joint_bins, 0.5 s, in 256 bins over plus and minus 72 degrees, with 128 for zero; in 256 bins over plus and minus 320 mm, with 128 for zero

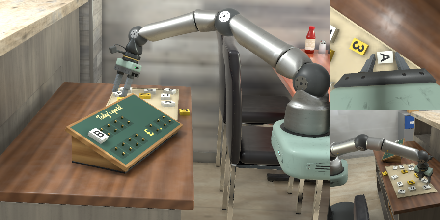R joints 48 63 37 54 -14 61 -64, 688 -318 25, 29 23 -93, 63 -78 0, 56. Torso joints 371. Camera 459 1719 590, 2 -95 -30, -100 -4 3

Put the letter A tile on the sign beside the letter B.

128 127 128 128 128 128 129 80 128
